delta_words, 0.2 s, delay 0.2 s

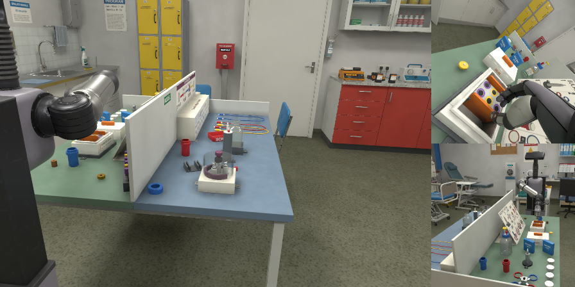R -574 440 1338, 1 100 1, 17 -1 99, 19, tips 13 24 104, 20 56 105, 5 55 105, -8 34 55. Base. Camera 560, 1 34 94, 100 -3 0

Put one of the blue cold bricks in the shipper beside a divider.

R right 30 up 10 near 40 ccw 4 close 1t500500500i500499500m500500500r500500500
